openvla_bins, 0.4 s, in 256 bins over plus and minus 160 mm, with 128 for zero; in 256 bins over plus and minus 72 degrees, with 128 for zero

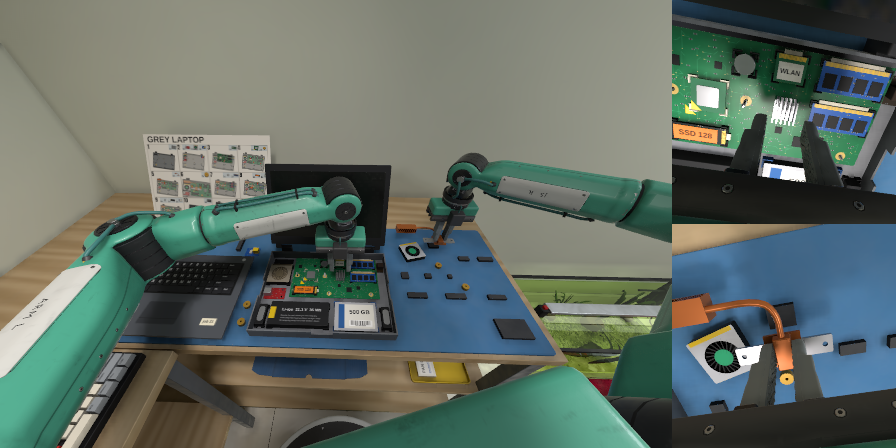R 307 34 660, 0 75 66, 100 2 -2, 15. L 11 108 582, 1 75 66, 100 1 -3, 32. Base. Camera 1334, 0 -75 -66

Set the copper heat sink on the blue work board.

131 138 151 128 128 128 0 128 128 128 128 128 128 73 128 128 128
